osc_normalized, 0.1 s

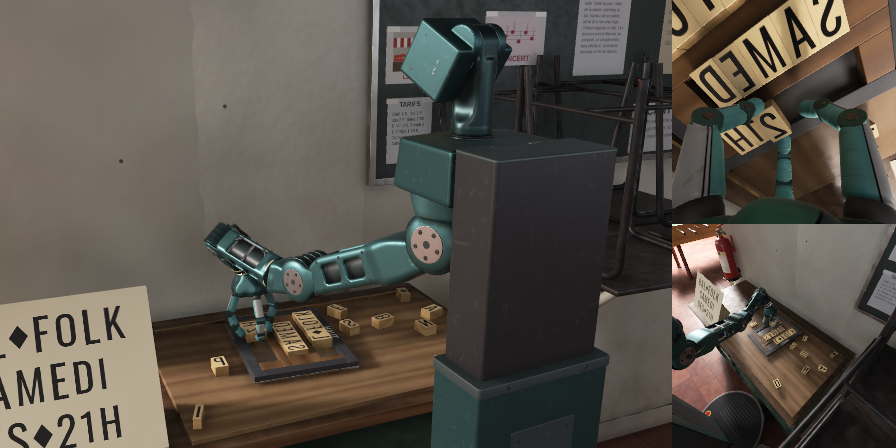R 618 133 55, -11 -3 -99, -38 93 1, 49, tips 0 -35 153, 25 15 151, -30 17 153. Base. Camera -847 669 765, 86 -43 -28, -45 -89 1

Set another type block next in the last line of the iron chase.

[0.004, -0.002, -0.012, 0.015, -0.006, 0.012, 0.53, 0.000, 0.000, 0.000, 0.000, 0.000, 0.000, 0.000, 0.000, 0.000, 0.000, 0.000, 0.000]
